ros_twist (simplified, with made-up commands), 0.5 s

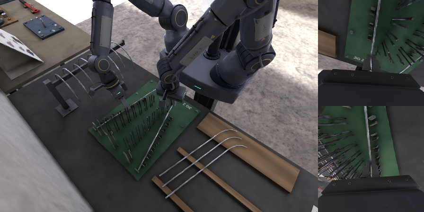R 479 -123 48, -5 42 -91, -29 -87 -39, 4. L 343 34 73, -17 1 -98, 28 -96 -6, 5. Base. Camera 720 299 684, -43 -40 -81, -66 75 -1

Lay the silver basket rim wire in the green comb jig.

right_twist: {linear: {x: 0.000, y: -0.001, z: 0.004}, angular: {x: -0.01, y: 0.00, z: 0.00}}
right_gripper: {position: 0.015}
left_twist: {linear: {x: 0.000, y: 0.000, z: -0.003}, angular: {x: 0.00, y: -0.01, z: 0.00}}
left_gripper: {position: 0.000}
cmd_vel: {linear: {x: 0.000, y: 0.000}, angular: {z: 0.000}}
